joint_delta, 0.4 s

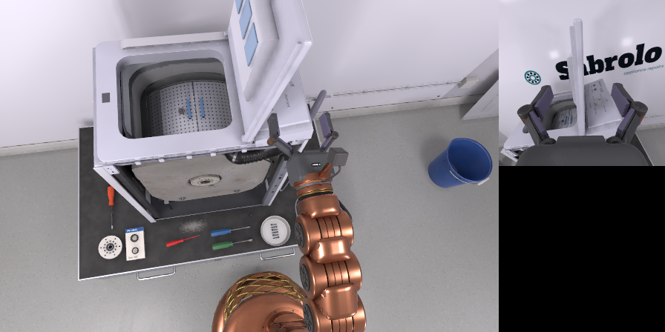R joints 4 -5 -3 19 10 10 7, 525 14 1476, 100 -1 3, -1 -98 -18, 96. Torso joints 418. Camera 240 200 2045, 32 -13 -94, -16 -98 8

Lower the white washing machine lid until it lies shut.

R498499496506504479506500
